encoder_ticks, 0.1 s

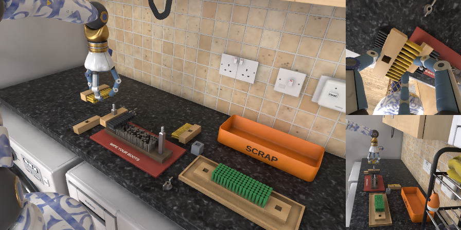R joints -63 44 -53 79 36 74 99, 511 280 144, 0 1 -100, -1 -100 -1, 58, tips 0 -55 147, 21 18 145, -23 18 145. Torso joints 573. Base. Camera 25 -342 526, 71 48 -51, 59 -81 6
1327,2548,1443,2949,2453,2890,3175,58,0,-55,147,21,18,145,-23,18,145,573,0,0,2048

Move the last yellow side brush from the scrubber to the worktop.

1321,2602,1472,2890,2480,2879,3232,44,0,-39,145,15,7,142,-19,10,143,573,0,0,2048
